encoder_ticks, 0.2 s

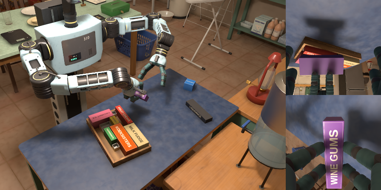R joints 90 21 -86 80 -60 69 -50, 474 75 137, -20 60 -77, 18 -75 -63, 20, tips 18 -18 130, 19 19 130, -19 19 131, -19 -17 130. L joints 92 78 -86 117 -65 61 54, 460 197 150, 22 -61 -76, 94 34 0, 111, tips 19 64 132, 19 -64 132, -19 -64 132, -19 64 132. Torso joints 616. Base. Camera 1195 -614 913, -55 56 -62, 69 73 5
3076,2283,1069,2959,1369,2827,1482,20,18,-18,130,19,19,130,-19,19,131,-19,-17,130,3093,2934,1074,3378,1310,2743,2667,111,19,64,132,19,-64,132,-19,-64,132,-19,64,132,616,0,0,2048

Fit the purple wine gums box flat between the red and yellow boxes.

3164,2310,1001,3006,1311,2883,1658,5,19,-8,126,19,3,124,-19,2,124,-19,-1,124,3106,2927,1080,3269,1274,2892,2603,112,19,66,131,19,-65,131,-19,-65,131,-19,65,131,616,0,0,2048
